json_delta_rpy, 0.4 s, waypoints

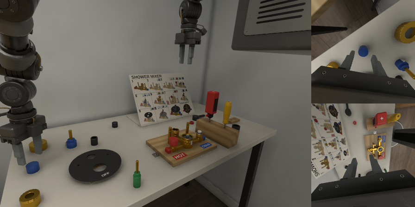R 512 24 359, 0 0 -100, -96 -27 0, 37. L 436 636 58, 0 0 -100, 82 -57 -1, 50. Base. Camera -144 478 386, 87 -41 -29, -42 -91 4

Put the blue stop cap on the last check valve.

{"right": {"position": {"x": 0.3, "y": 0.0, "z": -0.1}}, "left": {"position": {"x": 0.6, "y": 0.5, "z": -37.4}, "rotation": {"roll": 0.0, "pitch": 0.0, "yaw": -0.1}}}
